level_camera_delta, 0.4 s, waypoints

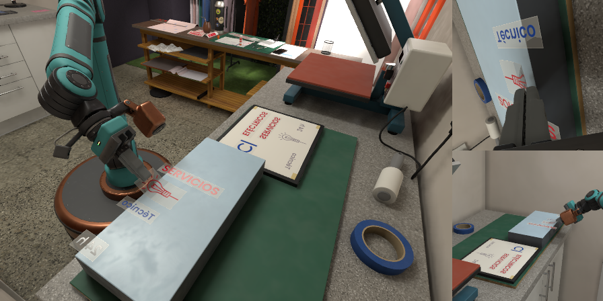R -157 377 373, 68 62 -39, -54 78 30, 0. Camera 474, 3 63 78, 100 -5 0

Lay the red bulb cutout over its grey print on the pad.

R540421485526500546501
